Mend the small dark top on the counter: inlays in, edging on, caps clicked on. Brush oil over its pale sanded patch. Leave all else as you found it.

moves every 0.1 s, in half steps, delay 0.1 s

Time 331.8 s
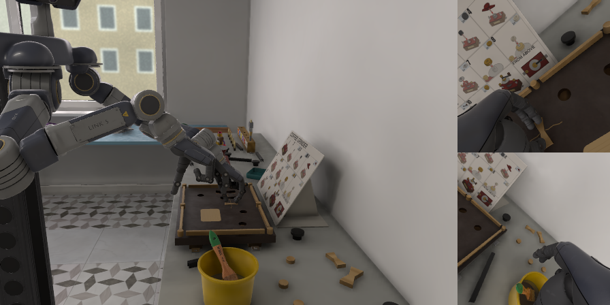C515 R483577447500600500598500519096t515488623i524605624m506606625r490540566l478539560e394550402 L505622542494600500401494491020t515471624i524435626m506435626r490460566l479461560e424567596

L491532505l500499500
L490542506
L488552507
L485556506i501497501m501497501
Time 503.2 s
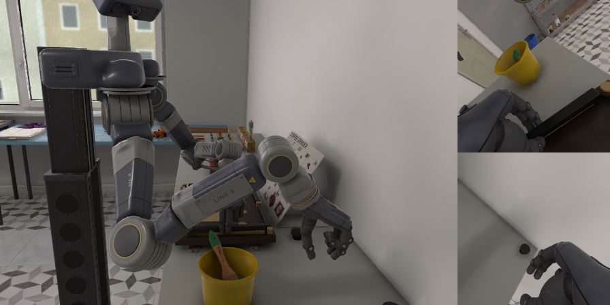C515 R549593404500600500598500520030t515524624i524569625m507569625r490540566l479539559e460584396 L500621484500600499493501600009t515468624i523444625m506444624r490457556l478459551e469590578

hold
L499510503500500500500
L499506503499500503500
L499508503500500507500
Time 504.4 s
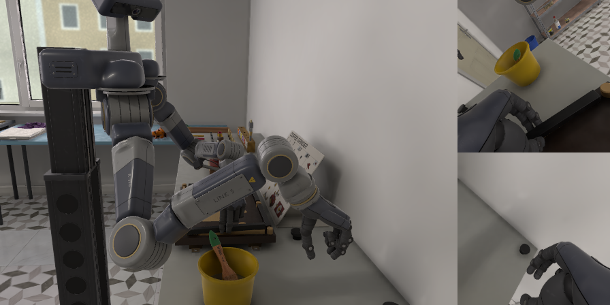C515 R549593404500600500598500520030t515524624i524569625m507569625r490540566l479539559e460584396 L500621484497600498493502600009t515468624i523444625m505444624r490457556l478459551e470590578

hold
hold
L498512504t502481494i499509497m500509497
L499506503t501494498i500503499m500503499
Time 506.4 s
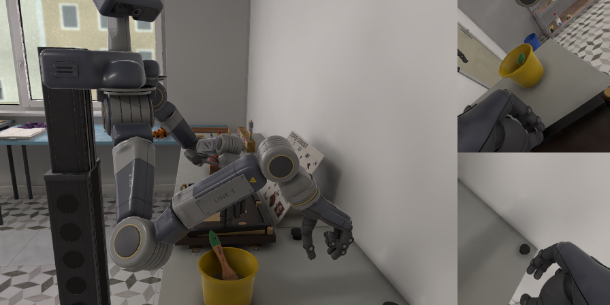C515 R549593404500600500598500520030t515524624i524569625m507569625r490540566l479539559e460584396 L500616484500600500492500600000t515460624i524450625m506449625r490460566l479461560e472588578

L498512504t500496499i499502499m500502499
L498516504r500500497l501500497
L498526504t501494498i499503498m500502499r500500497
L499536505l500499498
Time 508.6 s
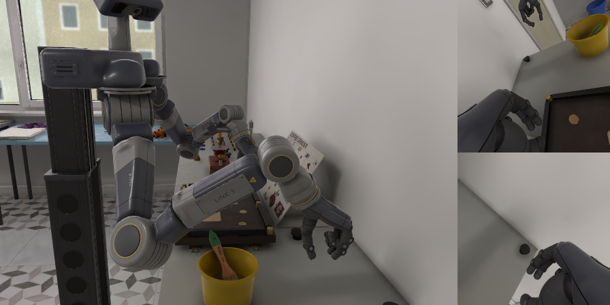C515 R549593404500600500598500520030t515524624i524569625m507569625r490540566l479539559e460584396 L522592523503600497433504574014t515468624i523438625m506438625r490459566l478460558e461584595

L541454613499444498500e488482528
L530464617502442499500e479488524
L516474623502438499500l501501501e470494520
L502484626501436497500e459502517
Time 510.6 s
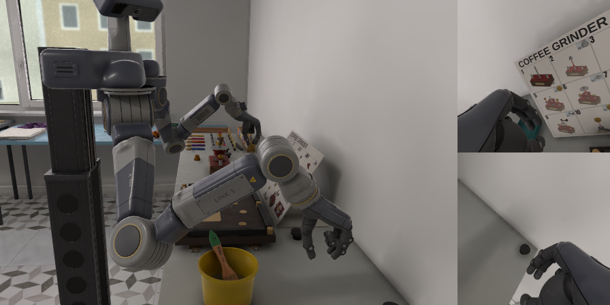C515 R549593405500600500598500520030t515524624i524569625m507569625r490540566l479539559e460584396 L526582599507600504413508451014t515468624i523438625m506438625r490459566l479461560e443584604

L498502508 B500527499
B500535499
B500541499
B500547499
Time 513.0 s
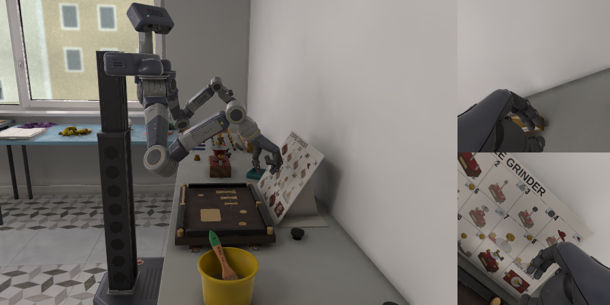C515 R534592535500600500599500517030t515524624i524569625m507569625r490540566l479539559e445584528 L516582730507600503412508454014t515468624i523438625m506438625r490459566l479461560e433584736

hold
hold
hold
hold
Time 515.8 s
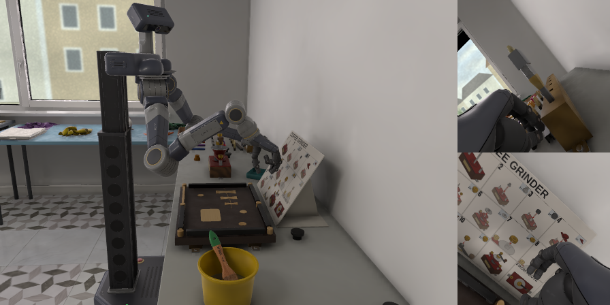C515 R534593537500600500599500517030t515524624i524569625m507569625r490540566l479539559e445584531 L527625761492578563510563423000t515458624i524449626m506450625r490459561l479460555e456589718

L496504525
L494506536
L493508539
L494510536
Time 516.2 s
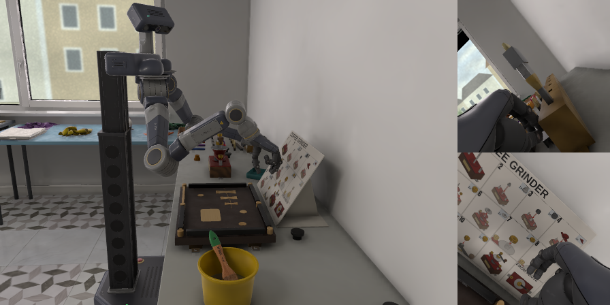C515 R534593537500600500599500517030t515524624i524569625m507569625r490540566l479539559e445584531 L526626765492578563509563423000t515458624i524449626m506450625r490459561l479460555e455589719

L494512534
L494516522
L497520506
L500514488
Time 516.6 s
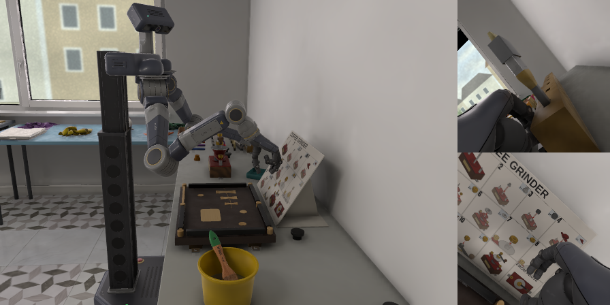C515 R534593537500600500599500517030t515524624i524569625m507569625r490540566l479539559e445584531 L525629772492578563509563423000t515458624i524449626m506450625r490459561l479460555e455588720

L501508474i499502499
L500506465497500499500t501493497i498505498m499506497
L500504461496498500500t501489496i498508497m499508496r500499498l500499498
L501502455491500501500t501489496i498507497m499507496r500499497
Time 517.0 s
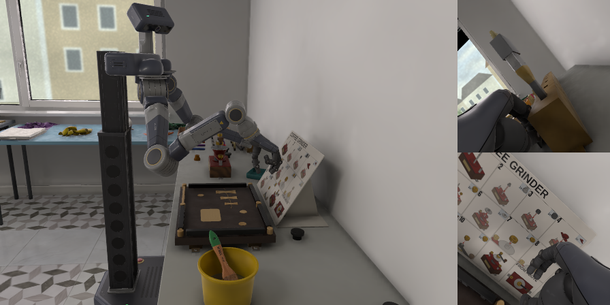C515 R534593537500600500599500517030t515524624i524569625m507569625r490540566l479539559e445584531 L526630768493578563510563423000t516456623i524448626m506449625r490459561l479460555e456589718

L503498454487500498500t500498499i499502499m500502499l500499498
L502496452483500498500t500499499i499501499m500501499e502500496
L501496451480500498500r500500501l501500500
L502498452479500496500m500501500l501501501
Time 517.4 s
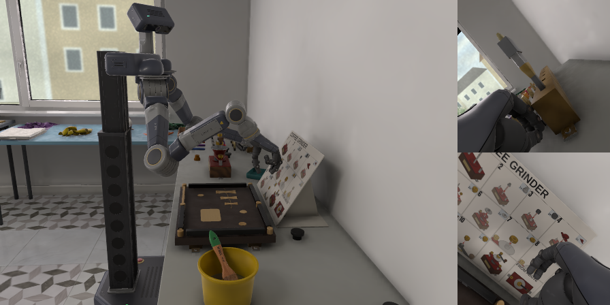C515 R534593537500600500599500517030t515524624i524569625m507569625r490540566l479539559e445584531 L527631756493584554510554416000t515458624i523449625m506450625r490458558l478459553e456590716

L503500450477500497500i500502500m500501500r500501502
L504498451478500499500l500501501
L504498451480500498500l500500501
L504498451479500496500i499502499m500502499
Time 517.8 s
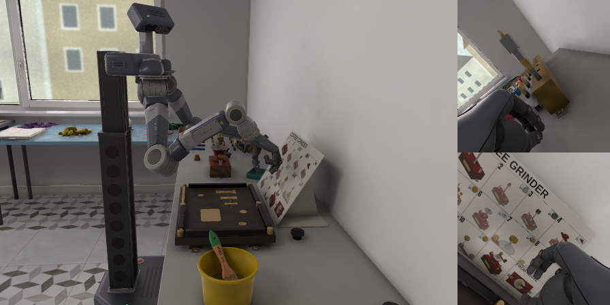C515 R534593537500600500599500517030t515524624i524569625m507569625r490540566l479539559e445584531 L528631744495592539511540409000t515458623i524449626m506450625r490459560l479460554e456591713

L502498452477500497500
L502498452478500499500
L502500452480500498500
L502494457482500497500t500499500i500499500m500499500r500500501l500500501
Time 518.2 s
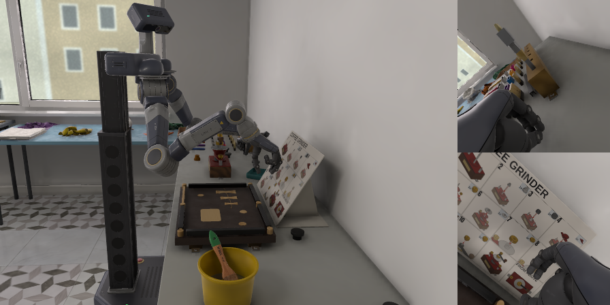C515 R534593537500600500599500517030t515524624i524569625m507569625r490540566l479539559e445584531 L529631734496596526512526404000t515458624i523449625m506450625r490459560l478460554e457592712

L500486465485498497500t500509501i501491501m500490501r500500502l500500502
L501478478490500499500t500517501i501485501m500483500l500500503e512492505
L500470493t500517501i500483500m500483500r500500502l500500502
L498474501t500511500r500500502l500500502
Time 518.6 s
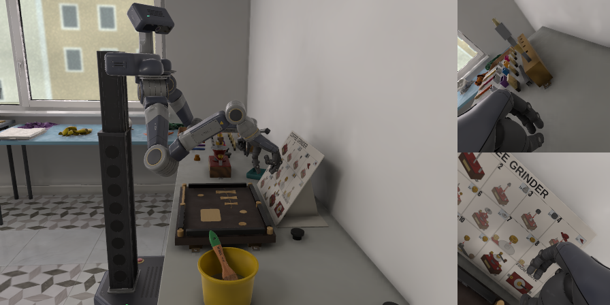C515 R534593537500600500599500517030t515524624i524569625m507569625r490540566l479539559e445584531 L530629726498599515512515402010t515466624i524441626m506440626r490459562l478460556e458591710

Lr500500502
Lr500500502
Ll501501501
Lt500497500i500503500m500502500r500501502l501501501
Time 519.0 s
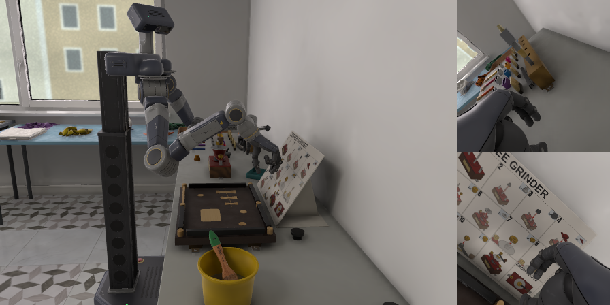C515 R534593537500600500599500517030t515524624i524569625m507569625r490540566l479539559e445584531 L530626726498599515512515402032t515477624i524429626m506430625r490459565l478460558e459591711

L496500514504500500500t500494500i500506500m500505500
L495498531513500502500i500506500m500505500
L494500545523500503500t500495500i500506500m500506500
L494500557530500503500t500496500i500506500m500506500
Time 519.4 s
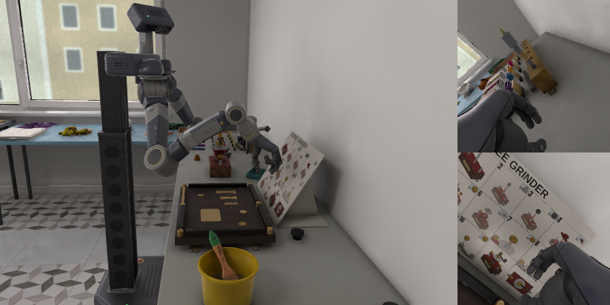C515 R534593537500600500599500517030t515524624i524569625m507569625r490540566l479539559e445584531 L529625730497598522512522403021t515471624i524435626m506435626r490460566l479461559e458591712

L493500562532500502500t500496500i500506500m500506500
L491500563532500502500t500496500i500506500m500506500
L490502562531500505500t500496500i500506500m500506500
L493500562531500505500t500495500i500507500m500506500
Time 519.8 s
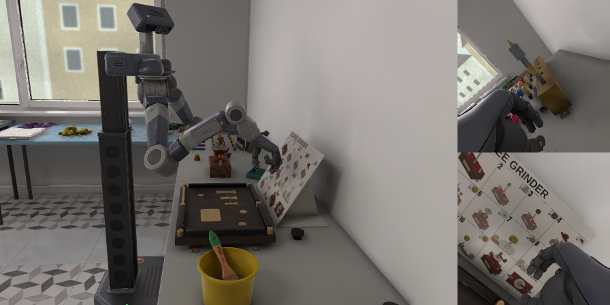C515 R534593537500600500599500517030t515524624i524569625m507569625r490540566l479539559e445584531 L528625744495590544511544411009t515466624i524443626m506443626r490460566l479461559e457591714

L494500561529500502500t499495500i500506500m500506500e502490515
L494502557524500502500t499495500
L493504551514500501500t500495500
L493504544507500500500t500498499i499502499m500502499
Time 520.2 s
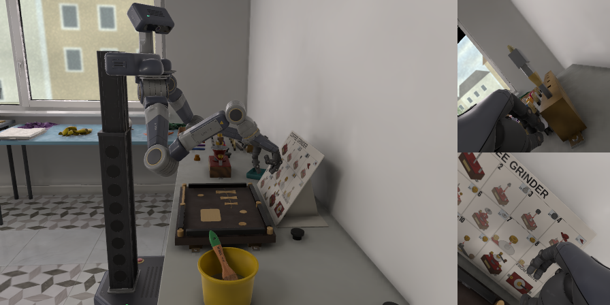C515 R534593537500600500599500517030t515524624i524569625m507569625r490540566l479539559e445584531 L527626759492579561510562422000t515460625i524449626m506449626r490460566l479461559e456589718

L493504539t501495498i499503498m500503498r500500499l500500499
L493504539t501492497i499504498m500504497r500500497l500500498
L494506536t501496499i500501500m500502499l500500497
L494506536r500500497
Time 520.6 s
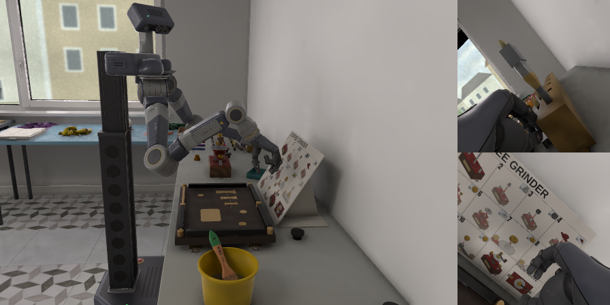C515 R534593537500600500599500517030t515524624i524569625m507569625r490540566l479539559e445584531 L526627768492578562510562423000t515459624i524450625m507450625r490460564l479461557e455589720

L496506533i499502499r500500497l500499498
L495510526r500499498
L496514516t500496499
L497516506
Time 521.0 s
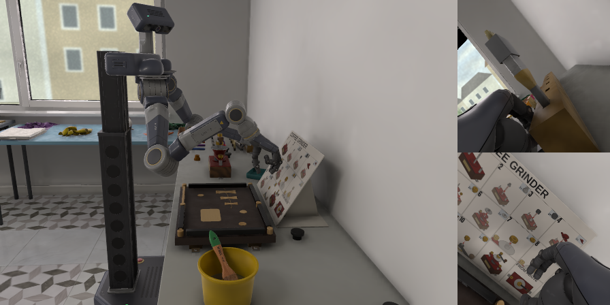C515 R534593537500600500599500517030t515524624i524569625m507569625r490540566l479539559e445584531 L525629773492578562510562422000t515459624i524450625m507450625r490459561l478460555e455588721

L498512501
Lt501492497i499505498m499505497r499499499l501500499
Lt501489495i498508497m499508496r499499498l500500498
Lt501489496r500500497l500499498
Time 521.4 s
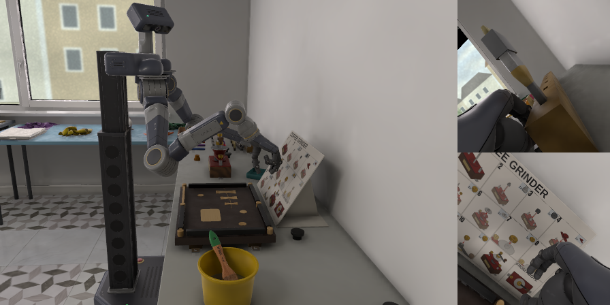C515 R534593537500600500599500517030t515524624i524569625m507569625r490540566l479539559e445584531 L525630774492578562510563423000t516455623i524449625m507449625r490459560l479460554e455588720

Lr500499497l500499498
Lt501496498i498504498m499504498l500499498
Lt500501500i499502500m499501500r500499498
L496502498495504503500r500500501l501500500
L496500498491512508500t500498499i499504499m499503499r500501502l501501502
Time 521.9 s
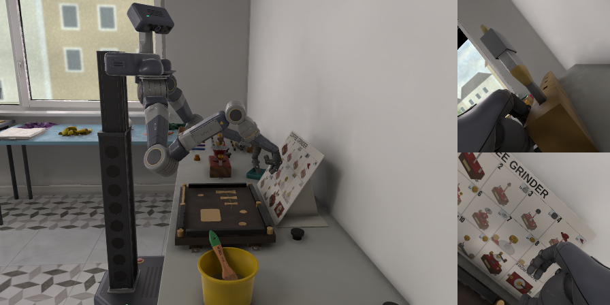C515 R534593537500600500599500517030t515524624i524569625m507569625r490540566l479539559e445584531 L525631774492578562510563423000t516456623i524448626m506449625r490458557l478458552e455588720

L495504499492512507500t501492497i498507497m499506497r500500501l501501501
L495508499t501490496i498507497m499506496r500499499
L495510499t501492496i499505497m500505497r500499498l500499498
Lt500501500i500500499m501500500r500499497
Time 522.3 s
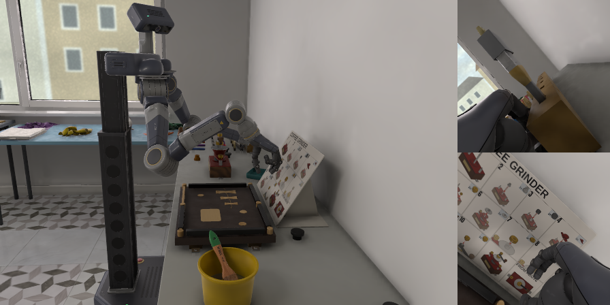C515 R534593537500600500599500517030t515524624i524569625m507569625r490540566l479539559e445584531 L525631773494580560502560420000t515455622i524451625m505451625r490458558l479459553e452589722

Lt500502500i500499500r500500499l500500499
Lm500501500r500501502l500501502
Lt500497498i500502499m499504498
L495508496t500492496i499504498m499506497r500500501l501500501
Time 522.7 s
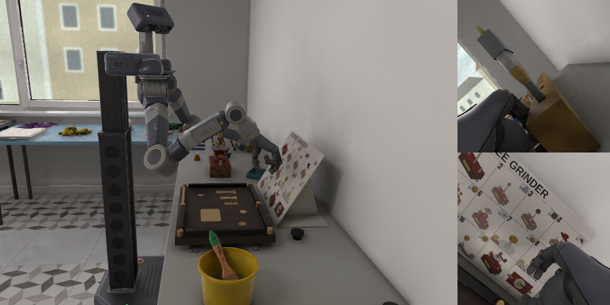C515 R534593537500600500599500517030t515524624i524569625m507569625r490540566l479539559e445584531 L525631773494580560502560420000t515456622i524450626m506449625r490458558l478459553e452589721

L496508493t500493497i499504498r499499499l501499499
L497506488t500495498i499502499r499499498l500499498
L496504481t500501500i500502499m501503499
L497504476t500499500i500500499m501502499r500500501l500501500
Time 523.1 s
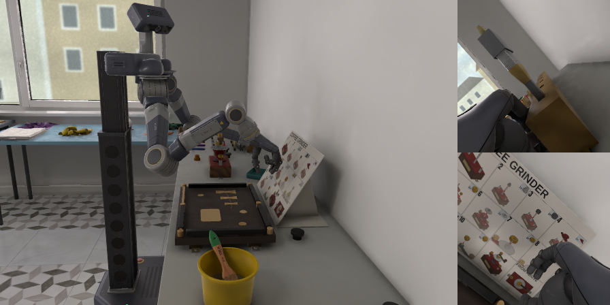C515 R534593537500600500599500517030t515524624i524569625m507569625r490540566l479539559e445584531 L525631772494580560502560420000t515455621i524451625m505451625r490457557l478458552e452590721

L498506473t501497500i499501499m501503499l501501501
L500506472t501495499i498502499m500503498
L499506470t501495499i498503499m500504498
L500504468i498506498m500506497r500500499
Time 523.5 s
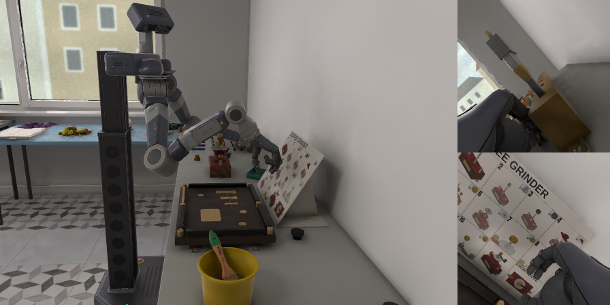C515 R534593537500600500599500517030t515524624i524569625m507569625r490540566l479539559e445584531 L526631766493580560502560420000t515456622i524451625m506450625r490458558l479459552e452591719

L501502467t501496499i499501499m500503498r500501500l500500501e507500496
L500498477i500501499e506498499
Lt500499500i500499500m499500500r500500501
Lt500499500r500500501
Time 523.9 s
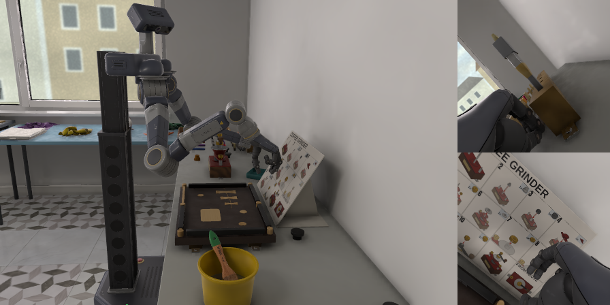C515 R534593537500600500599500517030t515524624i524569625m507569625r490540566l479539559e445584531 L526632761493580559502560420000t515457623i524451625m506450625r490458558l478459553e453591718

Lt500500499r500500501l501500501
Lt500500499r500500501
R498496501 L498490489496502498500t500508502i503490503m500493502r500500502l501500501
R498492501 L499476475491504496500t499530505i504469505m501469505l501501503
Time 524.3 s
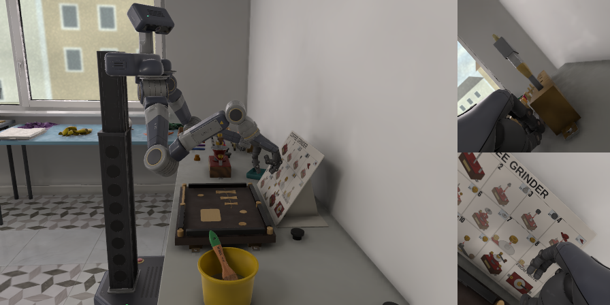C515 R534593537500600500599500517030t515524624i524569625m507569625r490540566l479539559e445584531 L526632760494580559502559419000t514458622i524451625m505450625r490458560l479459554e453591718

R498486501 L498464462486508496500t500546502i503454502m501451502r500500502l500501504
R498480501 L497456451485510497500t501545497i499456497m500456498r500500502l500501504
R498474501 L498448441486522496500i498470494m500474495r500500502
R498470501 L496438435492538498500t501512497i498485496r500500502e455516506
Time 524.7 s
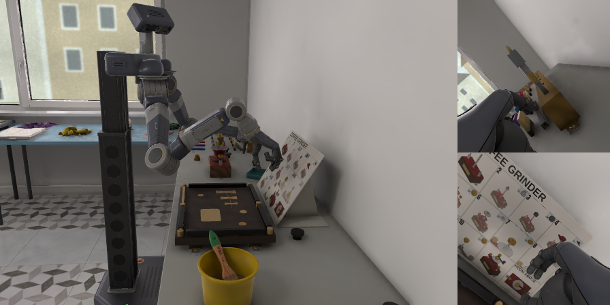C515 R534589537500600500599500517030t515524624i524569625m507569625r490540566l479539559e446582529 L527622749502587550495550413096t515510624i525400626m506396627r490458563l479461559e447594718

R497466502 L496436435496552500500t500503499r500500502l500500501e440518508
R497460502 L496438438500560500500e432518503
R498454501 L495438440502564499500t500499500i499499500r500501501e427518499
R499452503 L495436440502564499500r500501501e432512498
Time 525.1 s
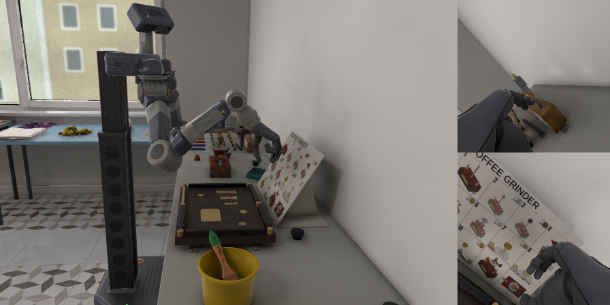C515 R534580537500600500599500517030t515524624i524569625m507569625r490540566l479539559e449577526 L527608734522587543458549423096t515512623i524394624m506393625r490459565l478461560e432598719

R499452503 L498436441501564497500e440504505
R498450501 L498436441501564497500e448494519
R498452501 L497436444503564498500e459484536
R499456503500498500500 L497436444502564496500e468470556
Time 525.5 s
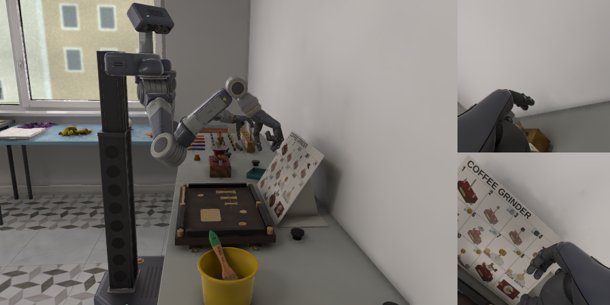C515 R534570537500600500599500517030t515524624i524569625m507569625r490540566l479539559e453571523 L527594721542586529428551453096t515512623i524394624m506393625r490459566l478461560e421597723

R499462503 L498438445501566497500
R498468501 L498438445500566500500
R498474501 L499440447499562498500
R498478501 L499444452499556498500e498416580
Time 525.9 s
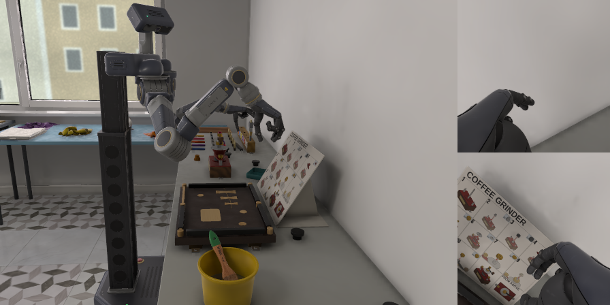C515 R534563537500600500598500518030t515524624i524569625m507569625r490540566l479539559e456566521 L527581707552585507415552492096t515512623i524394624m506393625r490459566l478461560e417584739

R498484501 L499456463499544498500e502420566
R498488501 L501468474499530498500e503440545
R498492501 L502482487499516498500e504466523
L500492496
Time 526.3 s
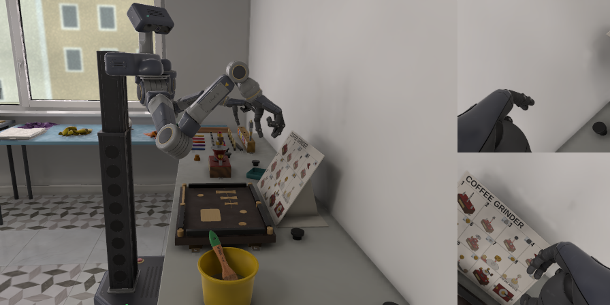C515 R535560538500600500598500518030t515524624i524569625m507569625r490540566l479539559e457564521 L527574701553585495416553512096t515512623i524394624m506393625r490459566l478461560e418573749

hold
hold
hold
B500502500
B500507500
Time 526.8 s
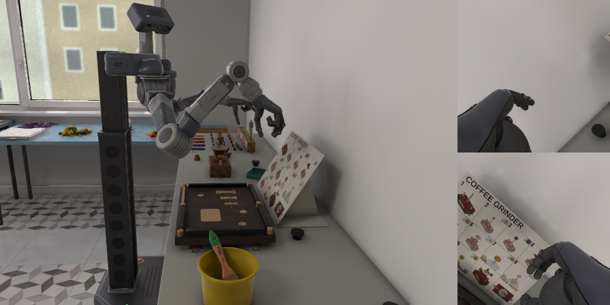C515 R535560538500600500598500518030t515524624i524569625m507569625r490540566l479539559e457564521 L527573700553585494416553513096t515512623i524394624m506393625r490459566l478461560e418571750

R497498502 B500515500
B499523500
B499530501
B499536501
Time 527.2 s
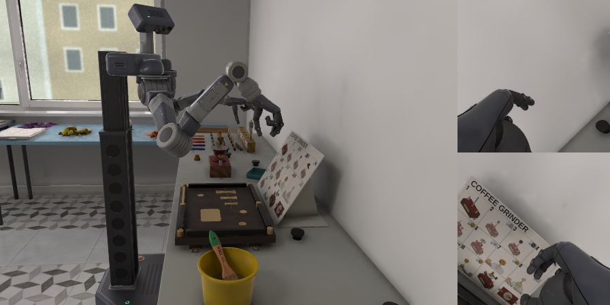C515 R534560544500600501598500518030t515524624i524569625m507569625r490540566l479539559e457564526 L527573707553585494416553513096t515512623i524394624m506393625r490459566l478461560e417571756

B499543501
B499549500
B499554501
B499558501
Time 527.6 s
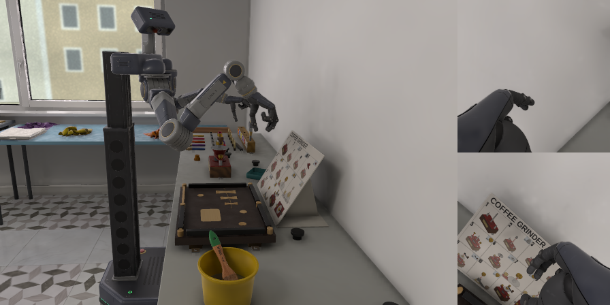C515 R532560565500600500598500518030t515524624i524569625m507569625r490540566l479539559e455564545 L525573727553585494416553513096t515512623i524394624m506393625r490459566l478461560e415571774

B499562501
B499565501
B498568501
B498570501
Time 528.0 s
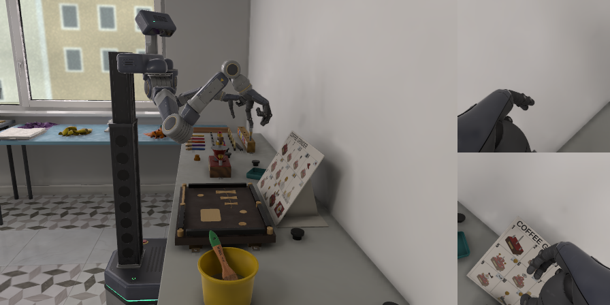C515 R529560597500600500598500518030t515524624i524569625m507569625r490540566l479539559e452564580 L521573760553585494416553513096t515512623i524394624m506393625r490459566l478461560e411571808

B498571501
B499570501
B499570501
B499569501
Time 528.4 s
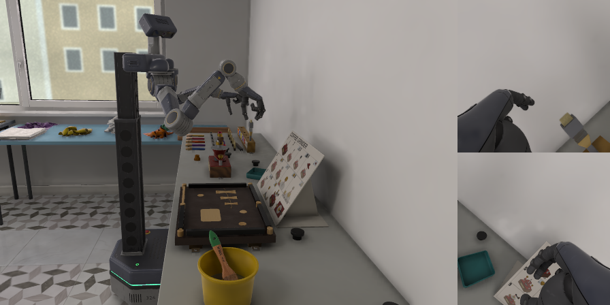C515 R526560625500600500598500519030t515524624i524569625m507569625r490540566l479539559e450564603 L518573787553585494416553512096t515512623i524394624m506393625r490459566l478461560e408571832

B498567501
B498563501
B499560501
B499556501
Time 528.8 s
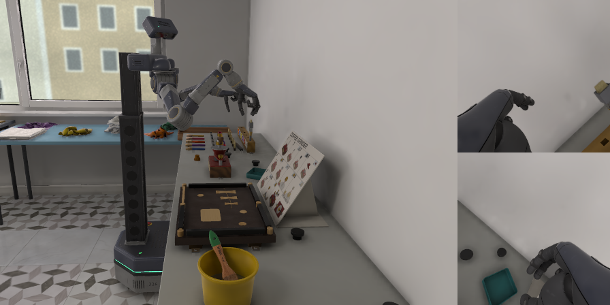C515 R523560654500600500598500519030t515524624i524569625m507569625r490540566l479539559e447564633 L515573817553585494416553512096t515512623i524394624m506393625r490459566l478461560e405571861

B499551501
B499545500
B499539500
B499532501
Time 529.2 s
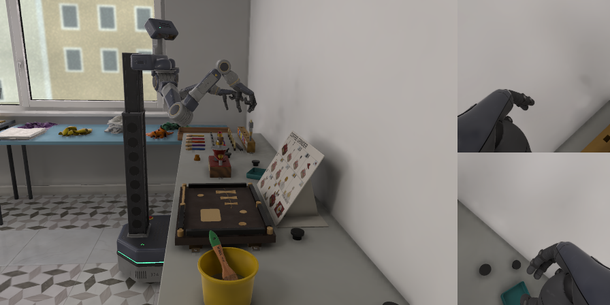C515 R521560678500600500598500519030t515524624i524569625m507569625r490540566l479539559e444564659 L512573841553585494416553512096t515512623i524394624m506393625r490459566l478461560e402571888

B499525501
B500519500
B500512500
hold
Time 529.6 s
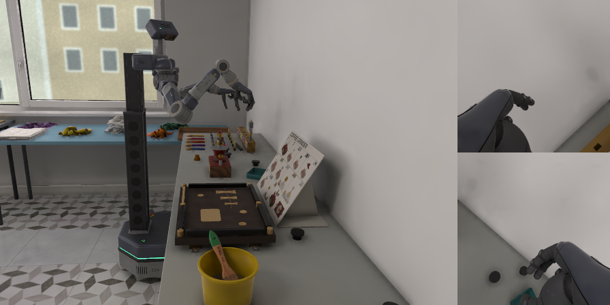C515 R520560686500600500598500519030t515524624i524569625m507569625r490540566l479539559e443564667 L511573849553585494416553512096t515512623i524394624m506393625r490459566l478461560e400571896

hold
hold
hold
hold
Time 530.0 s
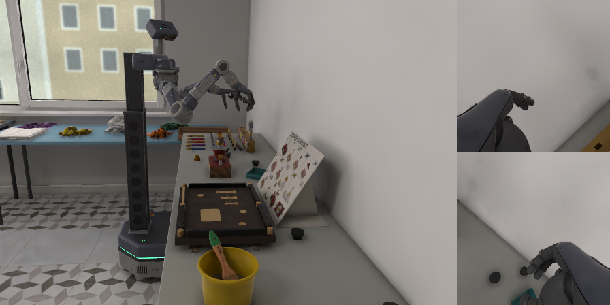C515 R520560686500600500598500519030t515524624i524569625m507569625r490540566l479539559e443564668 L511573849553585495416553512096t515512623i524394624m506393625r490459566l478461560e400571897

hold
hold
hold
hold
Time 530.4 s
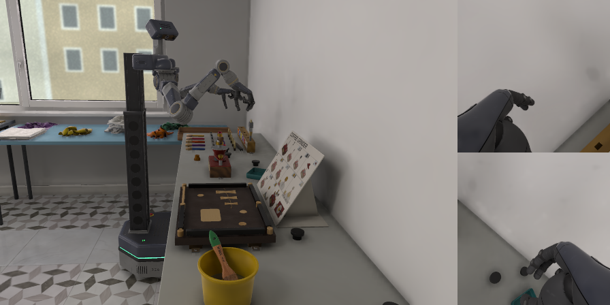C515 R520560686500600500598500519030t515524624i524569625m507569625r490540566l479539559e443564668 L511573849553585495416553512096t515512623i524394624m506393625r490459566l478461560e400571897

hold
L505500492500510500500
L516500484500522500500
L529500471502536499500
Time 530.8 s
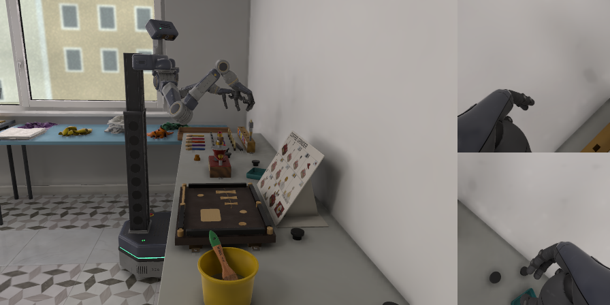C515 R520560686500600500598500519030t515524624i524569625m507569625r490540566l479539559e443564668 L512573848552585492417553516096t515512623i524394624m506393625r490459566l478461560e401570898

L536500463501546497500
L534500466499542498500
L530498476499534498500e546424519
L526498478499530498500e540496497
